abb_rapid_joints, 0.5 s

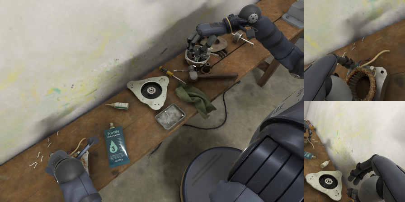R joints 15 29 -12 122 65 -65 -10, 480 -90 203, 15 48 -87, 63 62 46, 10, tips 15 34 125, 24 60 126, 7 59 126, -10 40 66, -22 39 60. L joints -8 59 4 99 42 -56 28, 483 511 53, 1 0 -100, -96 -29 -1, 96, tips 15 12 123, 24 -106 124, 6 -107 125, -10 -40 66, -21 -40 59. Torso joints 628. Base. Camera 137 405 783, 41 -33 -85, -66 -75 -3
T_ROB_R: MoveAbsJ [15.1,28.7,-12.2,122.4,64.7,-65.3,-9.5], vmax, fine, tool0;
T_ROB_R: g_MoveTo 10.3;
T_ROB_R: Set_thumb [15.0,34.0,124.5];
T_ROB_R: Set_index [23.8,59.5,125.5];
T_ROB_R: Set_middle [6.6,59.1,125.6];
T_ROB_R: Set_ring [-10.0,39.9,65.6];
T_ROB_R: Set_little [-21.5,38.7,59.7];
T_ROB_L: MoveAbsJ [-7.8,58.8,3.8,99.0,42.3,-55.9,27.6], vmax, fine, tool0;
T_ROB_L: g_MoveTo 96.0;
T_ROB_L: Set_thumb [14.7,12.1,123.0];
T_ROB_L: Set_index [23.7,-105.6,124.2];
T_ROB_L: Set_middle [6.2,-106.5,125.4];
T_ROB_L: Set_ring [-10.1,-39.9,65.8];
T_ROB_L: Set_little [-21.3,-39.5,59.1];
Set_torso [628.2];
Set_base [0.0,0.0,0.0];

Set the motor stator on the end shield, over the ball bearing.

T_ROB_R: g_MoveTo 10.7;
T_ROB_R: Set_thumb [15.5,33.4,124.4];
T_ROB_R: Set_index [23.0,59.5,125.7];
T_ROB_R: Set_ring [-10.1,39.9,65.5];
T_ROB_R: Set_little [-21.3,38.6,59.7];
T_ROB_L: MoveAbsJ [-7.9,58.8,3.8,98.9,42.2,-55.8,27.6], vmax, fine, tool0;
T_ROB_L: g_MoveTo 85.5;
T_ROB_L: Set_thumb [14.6,2.1,124.0];
T_ROB_L: Set_index [23.6,-92.0,125.2];
T_ROB_L: Set_middle [6.1,-97.8,125.4];
T_ROB_L: Set_ring [-10.2,-40.3,65.6];
T_ROB_L: Set_little [-21.0,-39.6,59.1];
